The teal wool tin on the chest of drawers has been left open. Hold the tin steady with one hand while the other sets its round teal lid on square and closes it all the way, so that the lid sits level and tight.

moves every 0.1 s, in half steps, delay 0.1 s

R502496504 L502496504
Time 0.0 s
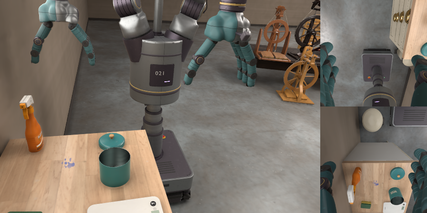C527 R401576503500600500597500524202t500381732i537616735m500616735r463616735e411417588 L559573457500600500403500477202t500620732i537383734m500383734r463383734e570436557

Ri500504499r500504499
Ri500517493r500517493
Ri500527487r500527487
R502496501i500536478r500536478
hold
Ri500518487r500518487 L502498501
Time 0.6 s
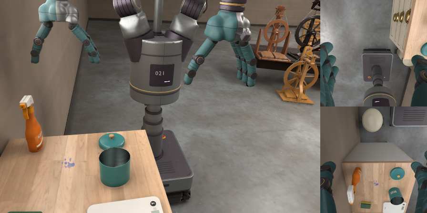C527 R401576503500600500597500524202t500381732i537644722m500616735r463644722e411417588 L559573457500600501403500477202t500620732i537383734m500383734r463383734e570436557

Ri500510492r500510492
Ri500506495r500506495
Rt500501500 Lt500499500i500501500m500501500r500501500
R510500497500508500500t500506500m500494500 L494500501496502502500t500494500i500506500m500506500r500506500
R521504488500520500500t500511500m500489500 L482508497490508503500t500488500i500512500m500512500r500512500
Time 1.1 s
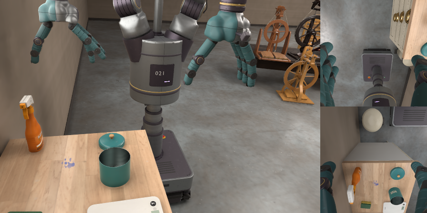C527 R401576502500600500597500523202t500381732i537664707m500616735r463664707e411417587 L559573457500600500403500477202t500619732i537384735m500384735r463384735e570436557

R535510476500532500500t500511500m500489500 L472516491484512505500t500489500i500512500m500512500r500512500
R545514466499542502500t500510499m500489499 L461522486480516507500t500491500i500511500m500511500r500511500
R554518460499550502500t500507500m500489500 L456526482476520509500t500493500i500504500m500504500r500504500
R558518458500554500500t500506500m500489500 L450528480474522511500t500494500i500504500m500504500r500504500
R559518457498556499500t500506500m500488500 L450530480472522511500t500494500i500504500m500504500r500504500
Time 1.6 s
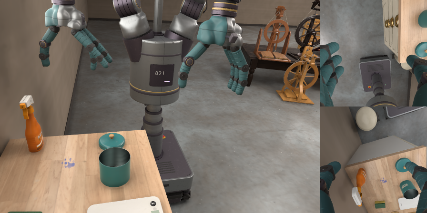C527 R410580495499600500600501491174t500396732i537664707m500598735r463664707e411419579 L550578453494599487401493490176t500605732i537400735m500400735r463400735e572434560

R559518457498556499500t500507500m500489500 L447530481472522511500t500500499
R558518458498556499500t500508500m500489500 L449530482472522511500t500499500
R559520457498554499500t500508500m500488500 L449530482473522513500t500502500i500499500m500499500r500499500
R559520457498554499500t500508499m500488500 L450532480473522513500t500498500i500502500m500502500r500502500
R559520457498554499500t500509499m500488500 L451532479473522513500i500501500m500501500r500501500
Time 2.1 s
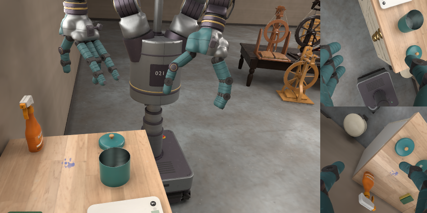C527 R427587481499600501577502436143t500407733i537664707m500579735r463664707e417424561 L534588446479591465403484516171t500602732i537403735m500403735r463403735e579438558

R559518457497554498500t500509500m500488500 L450532480473522513500t500496500
R559518457496554499500t500509500m500488500 L450532480473522513500t500493501i500503501m500503501r500503501
R556520457497556500500t500510500m500488500 L448532479472522514500t500499500i500501500m500501500r500501500
R558524458498556499500t500511500m500488500 L449532478472522514500i500499500m500499500r500499500
R555530459497554498500t500511500m500488500 L451534479472522514500
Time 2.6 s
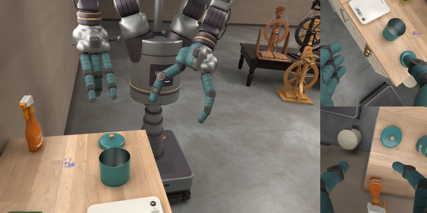C527 R442593469499600502533502406112t500420732i537664707m500560735r463664707e427430546 L520598438463578450410482540162t500596733i537406735m500406735r463406735e592452550

R551536461496554499500t500510500m500488495 L451536479472522514500t500502499
R547542467497554500500t500510500m500488487 L451538479472522514500
R543550469497556500500t500511500m500489482 L454540478472522514500e586644464
R536558474497556498500t500512500m500489482 L455542477474522515500
R529564481497554498500t500512500m500491489 L457544478474522515500
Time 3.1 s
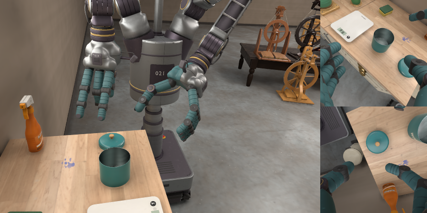C527 R454604460499600502485502401079t500434732i537664707m500541722r463664707e438436534 L507607432447563443420486559166t500598732i537404735m500404735r463404735e607474542

R517560490496548499500t500512498m500497495 L464540481475520514500e580682492
R510548497496538499500t500512490m500498498 L475534487479516512500e570670507
R504540501496532499500t500512484m500498499 L480528490483512510500e561676515
R502536501497530500500t500511481e514518481 L480530493484510508500e557688527
R503532500497526500500t500511484m500499500e519526474 L484526491486510509500
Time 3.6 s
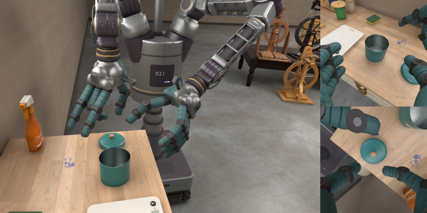C527 R459620456500600501445501416051t500454723i537664707m500533710r463664707e448444524 L497618427432548444433493574166t500599732i537404735m500404735r463404735e624514540

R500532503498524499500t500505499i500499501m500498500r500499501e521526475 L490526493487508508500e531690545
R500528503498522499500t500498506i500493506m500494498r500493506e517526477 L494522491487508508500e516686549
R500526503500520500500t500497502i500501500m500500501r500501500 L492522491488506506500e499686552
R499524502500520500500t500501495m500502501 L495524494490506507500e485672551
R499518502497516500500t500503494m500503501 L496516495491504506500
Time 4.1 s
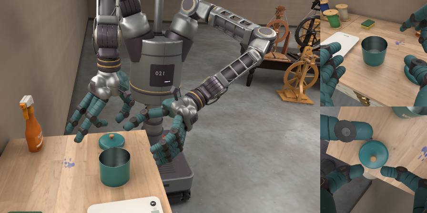C527 R459630456500600501426501433040t500461713i537662708m500530710r463662708e453451519 L493625424425538446441499581166t500599732i537404735m500404735r463404735e629564552

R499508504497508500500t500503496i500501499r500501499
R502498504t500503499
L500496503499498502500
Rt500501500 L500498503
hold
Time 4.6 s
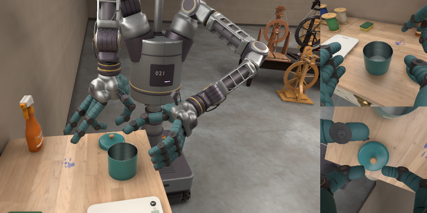C527 R459632456500600500422500437038t500465708i537664707m500532711r463664707e453451518 L493627424423534446443500582166t500599732i537404735m500404735r463404735e628571555

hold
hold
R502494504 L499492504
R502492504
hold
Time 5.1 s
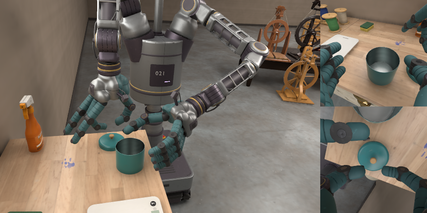C527 R459632456500600500422500437038t500465708i537664707m500532711r463664707e453451518 L493626424423534446442500582166t500599732i537404735m500404735r463404735e628570555

R500496503
hold
Lt500498500
R500506503500496500500 L498504506500506500500t500492500i500505499m500505499r500505499
R500520503500490500500 L497518510500512500500t500487500i500511499m500511499r500511499
R499538502500486500500 L493538512500522500500i500511500m500511500r500511500
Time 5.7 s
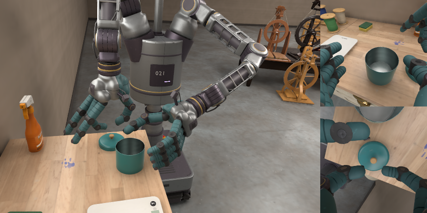C527 R459633456500600500424500435038t500465708i537664707m500532711r463664707e453451518 L492627424422535448445500584159t500594732i537407735m500407735r463407735e627573555

R496548502500482500500 L483550513500528500500i500506500m500506500r500506500e437576498
R496550502500480500500 L472544507500528500500t500496500i500506500m500506500r500506500e434538471
R498540503498482499500 L464528498500524500500t500496500i500505500m500505500r500505500e437506454
R499528504498488499500 L469514495500518500500t500503500i500503500m500503500r500503500e448488452
R499516504498492499500 L476504495500510500500t500503500e461484462
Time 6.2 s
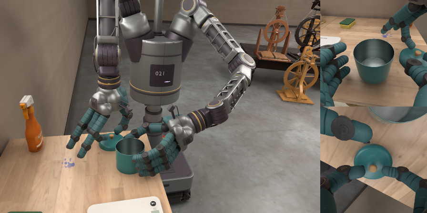C527 R458646456500600501436501423038t500465708i537664707m500532711r463664707e451461511 L485638426411534471469500595138t500585732i537419734m500419734r463419734e611586550

R502508504 L491498496500504497500t500497500i500501500m500501500r500501500
Lt500496500i500503500m500503500r500503500
Lt500498500i500501500m500501500r500501500
Rm500501501 L503498502500498500500t500498500
R500500503 L500498503
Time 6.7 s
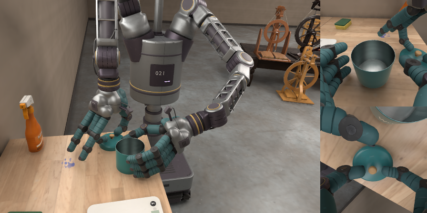C527 R459647456500600500437500422038t500465708i537664707m500532710r463664707e451462511 L483639425410535472470500596135t500584732i537421734m500421734r463421734e609584547

Lt500494500m500504500r500504500
Lt500490501m500507500r500507500
Rm500501502 Lt500490501m500507500r500507500
Lt500490500m500507500r500507500
Lt500490500m500507500r500507500
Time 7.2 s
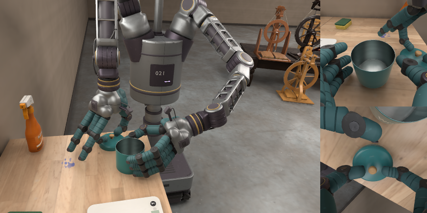C527 R458647456500600500437500422038t500465708i537664707m500531710r463664707e451462511 L483639425410534472470500595117t500573732i537420734m500428734r463428734e609584548

Rm500502502 Lt500491500m500507500r500507500
Lt500492500m500507500r500507500
Lm500507500r500507500
Lm500506500r500506500
Lt500495499m500507500r500507500
Lt500493499m500507500
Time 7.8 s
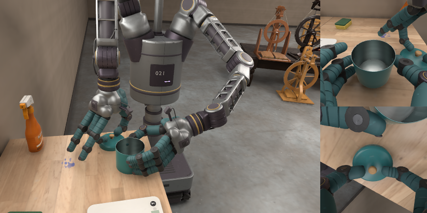C527 R458647456500600500437500422038t500465708i537664707m500531710r463664707e451462511 L483639425410534472470500595100t500565732i537420734m500437734r463437734e609584548

Rm500503503 Lt500492499m500507499
Lt500491499m500507499
Rt500501500m500501502 Lt500489499
Rt500505500m500496501
hold
Rm500495500
Rt500503500m500495500
Rt500503500m500495500
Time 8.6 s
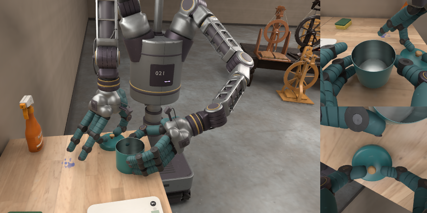C527 R458647456500600500437500422031t500469708i537664707m500528710r463664707e451462511 L483639425410534472470500595098t500564732i537420734m500438734r463437735e609584548

Rm500496500
Rt500503500m500496500
Rt500504500m500496500
Rm500496501
Rt500504500m500496501
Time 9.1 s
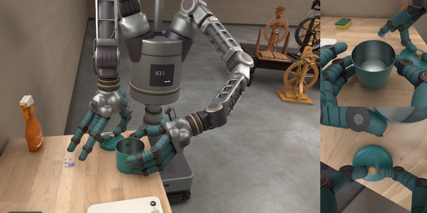C527 R459647456501600500437501422022t500472708i537664707m500522710r463664707e450462511 L483639425410534472470500595098t500564732i537420734m500438734r463437735e609584548

Rt500504501m500496501
Rt500499500m500499500
Rt500503498i500495504m500494497r500495504
Rt500507496i500490508m500487493r500490508
Rt500510495i500490508m500484492r500490508
R500498503i500490508r500490508
